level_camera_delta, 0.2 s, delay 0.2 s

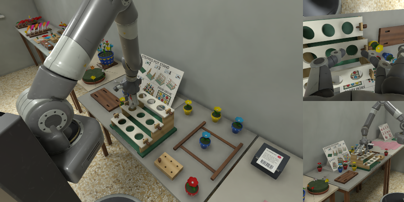R -171 670 827, -20 98 10, -53 -19 82, 46, tips 0 -36 176, 30 124 157, 0 33 178, -30 124 157. Base. Camera 856, -4 63 78, 100 6 0

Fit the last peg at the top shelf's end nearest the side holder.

R541494428498522526487t500508500i500501500m500491500r500500500 B500500500
